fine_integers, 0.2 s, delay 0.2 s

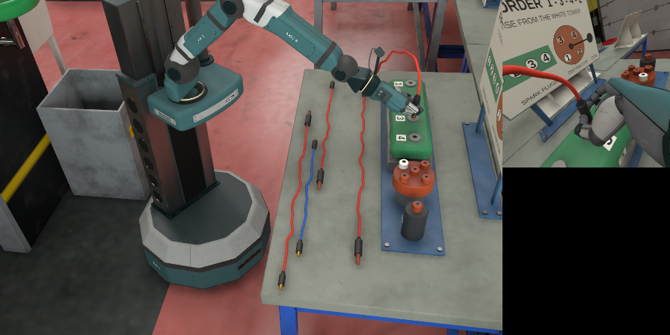R 760 285 139, 40 75 -53, 86 -51 -7, 6, tips 18 32 107, 18 60 109, 7 45 62. Base. Camera 1319 -859 1029, -56 49 -67, 71 70 -8
75985,28497,13935,-20751,-11352,-10872,581,1789,3174,10683,1841,5971,10904,651,4538,6238,0,0,0

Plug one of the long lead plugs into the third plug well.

75970,28513,13399,-20738,-11349,-10870,0,1930,5197,9578,2312,3698,9199,653,4540,6228,0,0,-1
